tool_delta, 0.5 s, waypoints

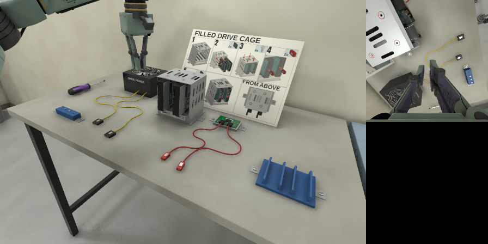R -133 184 669, 0 100 1, -80 1 -59, 12. Base. Camera 368, 2 51 86, 100 -4 0

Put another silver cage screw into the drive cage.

R437637558499501433500
